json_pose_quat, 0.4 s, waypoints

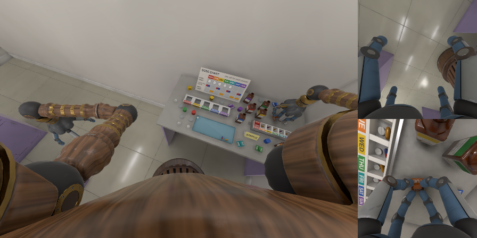R 454 -786 34, 0 0 -100, 66 -75 0, 28, tips 0 -26 178, 24 -1 178, -1 22 179, -22 1 177. L 437 650 72, 0 0 -100, 69 -73 0, 195, tips 0 110 179, 110 0 179, 0 -110 179, -110 0 179. Camera 98 -8 837, 44 -3 -90, -8 -100 0
{"right": {"position": [0.454, -0.786, 0.034], "rotation": [0.001, -0.936, -0.353, 0.000], "gripper": 0.028, "thumb": [0.000, -0.026, 0.178], "index": [0.024, -0.001, 0.178], "middle": [-0.001, 0.022, 0.179], "ring": [-0.022, 0.001, 0.177]}, "left": {"position": [0.437, 0.650, 0.072], "rotation": [0.002, -0.929, -0.370, -0.001], "gripper": 0.195, "thumb": [0.000, 0.110, 0.179], "index": [0.110, 0.000, 0.179], "middle": [0.000, -0.110, 0.179], "ring": [-0.110, 0.000, 0.179]}}

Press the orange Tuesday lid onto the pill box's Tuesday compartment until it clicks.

{"right": {"position": [0.454, -0.786, 0.073], "gripper": 0.032, "thumb": [0.000, -0.026, 0.179], "index": [0.025, 0.000, 0.178], "middle": [0.000, 0.026, 0.179], "ring": [-0.025, 0.000, 0.179]}, "left": {"position": [0.437, 0.651, 0.072]}}
